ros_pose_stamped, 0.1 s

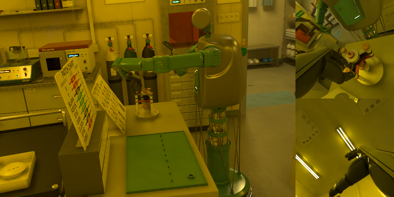R 377 -251 347, 93 0 36, -36 0 93, 96, tips 15 -12 123, 21 106 124, 4 106 125. L 517 181 169, -1 0 -100, 55 83 0, 18, tips 22 -31 124, 24 -62 124, 5 -65 125. Base. Camera 210 1930 702, 13 -94 -31, -99 -11 -8
right_pose: {position: {x: 0.3766, y: -0.2511, z: 0.3473}, orientation: {x: 0.399, y: 0.399, z: 0.584, w: 0.584}}
right_gripper: {position: 0.0960}
right_thumb: {thumb_x: 0.0151, thumb_y: -0.0121, thumb_z: 0.1231}
right_index: {index_x: 0.0212, index_y: 0.1057, index_z: 0.1242}
right_middle: {middle_x: 0.0041, middle_y: 0.1064, middle_z: 0.1253}
left_pose: {position: {x: 0.5165, y: 0.1814, z: 0.1690}, orientation: {x: -0.289, y: -0.957, z: -0.001, w: 0.003}}
left_gripper: {position: 0.0179}
left_thumb: {thumb_x: 0.0216, thumb_y: -0.0308, thumb_z: 0.1237}
left_index: {index_x: 0.0237, index_y: -0.0621, index_z: 0.1243}
left_middle: {middle_x: 0.0054, middle_y: -0.0653, middle_z: 0.1249}
base: {forward: 0.0000, left: 0.0000, turn_left: 0.000}

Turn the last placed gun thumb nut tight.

right_pose: {position: {x: 0.3766, y: -0.2512, z: 0.3474}, orientation: {x: 0.399, y: 0.399, z: 0.584, w: 0.584}}
right_thumb: {thumb_x: 0.0150, thumb_y: -0.0120, thumb_z: 0.1231}
right_index: {index_x: 0.0212, index_y: 0.1056, index_z: 0.1243}
right_middle: {middle_x: 0.0040, middle_y: 0.1063, middle_z: 0.1253}
left_pose: {position: {x: 0.5172, y: 0.1807, z: 0.1730}, orientation: {x: -0.251, y: -0.968, z: -0.001, w: 0.003}}
left_gripper: {position: 0.0274}
left_thumb: {thumb_x: 0.0176, thumb_y: -0.0238, thumb_z: 0.1237}
left_index: {index_x: 0.0237, index_y: -0.0691, index_z: 0.1243}
left_middle: {middle_x: 0.0054, middle_y: -0.0703, middle_z: 0.1249}
base: {forward: -0.0001, left: 0.0001, turn_left: 0.000}
